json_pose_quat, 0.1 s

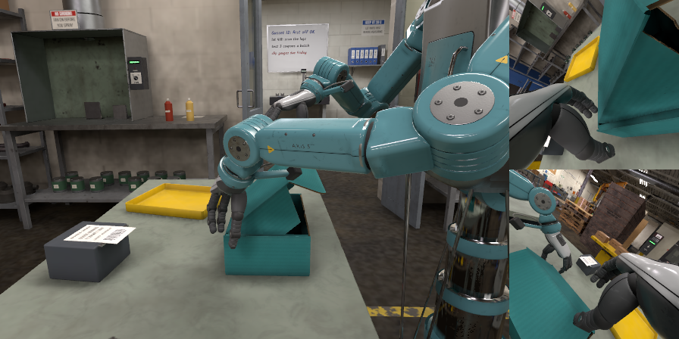R 434 -61 232, 15 27 -95, 90 36 24, 60, tips 16 9 124, 21 84 125, 4 84 125. L 545 137 87, 11 7 -99, -52 85 0, 60, tips 15 -9 124, 21 -84 125, 5 -84 125. Base. Camera 428 747 370, 9 -97 -25, -100 -9 -2
{"right": {"position": [0.434, -0.061, 0.232], "rotation": [0.013, -0.544, -0.824, -0.157], "gripper": 0.060, "thumb": [0.016, 0.009, 0.124], "index": [0.021, 0.084, 0.125], "middle": [0.004, 0.084, 0.125]}, "left": {"position": [0.545, 0.137, 0.087], "rotation": [0.064, -0.272, 0.960, 0.019], "gripper": 0.060, "thumb": [0.015, -0.009, 0.124], "index": [0.021, -0.084, 0.125], "middle": [0.005, -0.084, 0.125]}, "base": [0.000, 0.000, 0.000]}

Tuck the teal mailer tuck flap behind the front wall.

{"right": {"position": [0.432, -0.036, 0.229], "rotation": [0.060, -0.591, -0.792, -0.141], "thumb": [0.016, 0.010, 0.124]}, "left": {"position": [0.544, 0.137, 0.079], "rotation": [0.067, -0.272, 0.960, 0.018]}}
